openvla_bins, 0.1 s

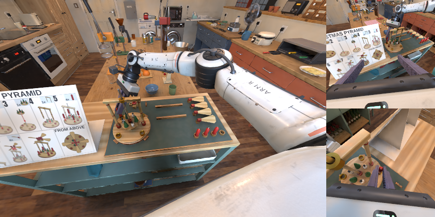R -223 9 545, -44 82 37, -60 -58 55, 15. L -406 148 184, 25 -18 95, 97 7 -24, 128. Base. Head -21 47. Camera 497, 0 -69 -73

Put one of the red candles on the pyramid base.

128 129 129 128 128 128 0 128 128 128 128 128 128 255 128 128 128 128 128
